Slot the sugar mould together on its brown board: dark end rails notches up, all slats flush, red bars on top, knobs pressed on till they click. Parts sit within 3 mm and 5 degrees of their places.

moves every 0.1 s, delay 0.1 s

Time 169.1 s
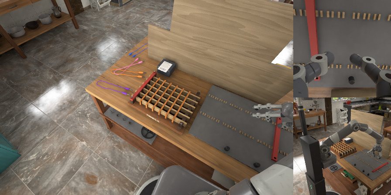C554 R683688342497600503416496554028t500473676i530622659m500525678r470625657e620572283

R537524484
R524537489
R512539495
R503532499
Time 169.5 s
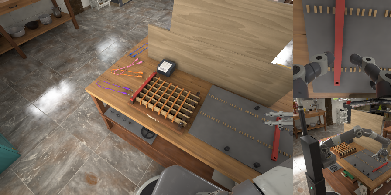C554 R699698335496600502416496553028t500473676i530622659m500525678r470625657e629586282

R499521501
R499510501
R500504500
hold
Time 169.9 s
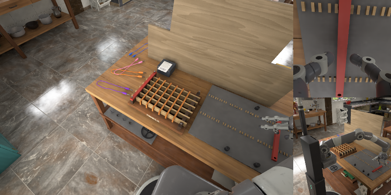C554 R700708334497600502416496554028t500473676i530622659m500525678r470625657e631592283

hold
hold
R499507500
R498514500
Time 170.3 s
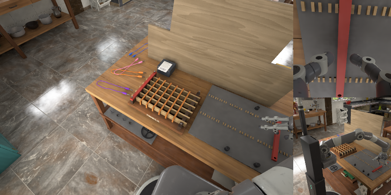C554 R701708334497600502416497554028t500473676i530622659m500525678r470625657e631592283

R498514500
R499510500
R500508500
R500507500
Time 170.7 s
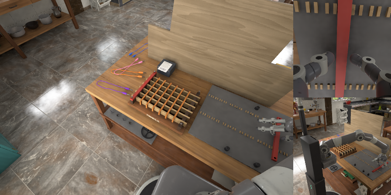C554 R700714334497600502416497554028t500473676i530622659m500525678r470625657e632595283

R500504500
hold
Rt500504500i500503497m500497500
Rt500505500m500496500
hold
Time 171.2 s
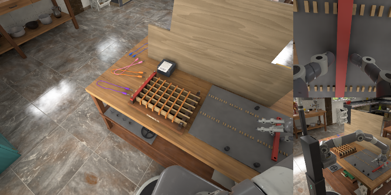C554 R700715334498600502416497554027t500474676i530622660m500524678r470625657e632596283

Rt500505500i500503497m500496501
Rm500496501
Rt500503499m500497499r500499501
Rt500508497i500501499m500489495r500494505
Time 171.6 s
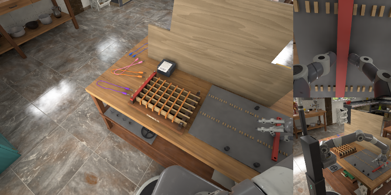C554 R700715334498600502416497554020t500478676i530621660m500521679r470625657e632596283

Rt500513495i500497502m500482492r500493506
R499500500t500514494i500493505m500480491r500492506
R499492500t500515495i500493505m500480492r500492506
R500480500t500514495i500496503r500492506
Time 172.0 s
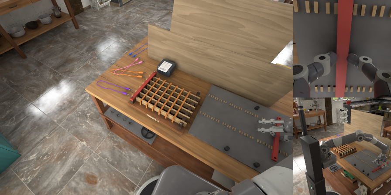C554 R700715334498600502416497554017t500479675i530616664m500519677r470619661e632596283

R499465501r500492505
R494455502i500501499r500492505
R482456506r500492505
R469462510r500492505
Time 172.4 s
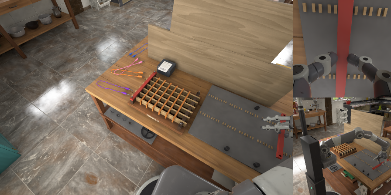C554 R699702335498600502416497553016t500480675i530607671m500519677r470608669e629587282

R458476514i500503498r500492505
R451489516r500493504
R449497517
R449498518
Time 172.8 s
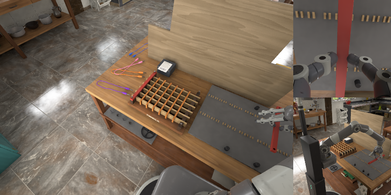C554 R682691340498600502416497554016t500480675i530604673m500519677r470599675e620571282

R449499517
R448500517
R448500517
R448500517
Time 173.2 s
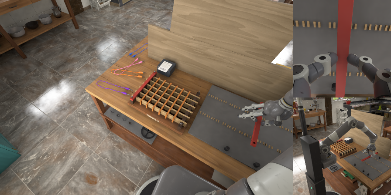C554 R659691347498600502416497554016t500480675i530605672m500519677r470597676e609562285

R449499517
R449499517
R449500517e475491512
R448500516
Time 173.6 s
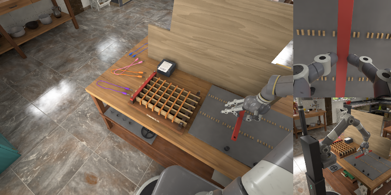C554 R639690354498600502416497554016t500480675i530605672m500519677r470597676e599556289

R449499517
R449500517
R449500517
R448500517
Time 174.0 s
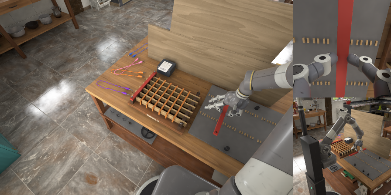C554 R613690362498600502416497554016t500480675i530605672m500519677r470597676e588553294

R448499517
R450499517
R454500515
R460500513
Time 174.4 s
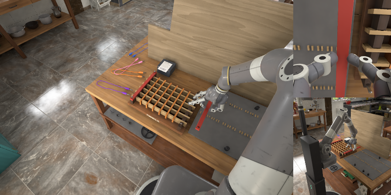C554 R590690369498600502416497554016t500480675i530605672m500519677r470597676e578552299

R473501509
R486502505
R495502502500500501500
R499500500
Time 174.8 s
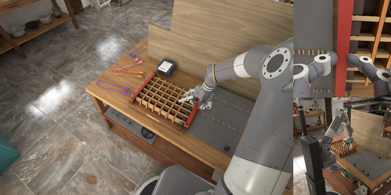C554 R578691373498600502416497554016t500480675i530605672m500519677r470597676e573552302

hold
hold
R492501504500500499500
R486502508
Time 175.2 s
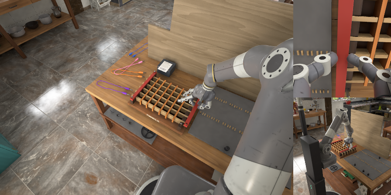C554 R577691373497600502416496554016t500480675i530605672m500519677r470597676e573553302

R486503508
R491505506500500499500
R496507503
R498507501
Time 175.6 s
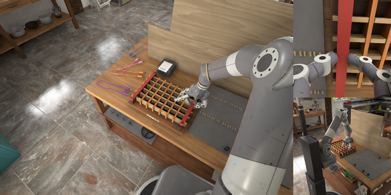C554 R572692376498600502416498554016t500480675i530605672m500519677r470597676e570554305

R500504500
hold
hold
hold
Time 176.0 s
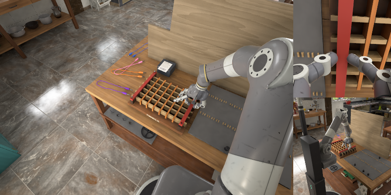C554 R571695377499600502416498554016t500480675i530605672m500519677r470597676e570555306

R500506500
R500511500
R500511500
R500508500
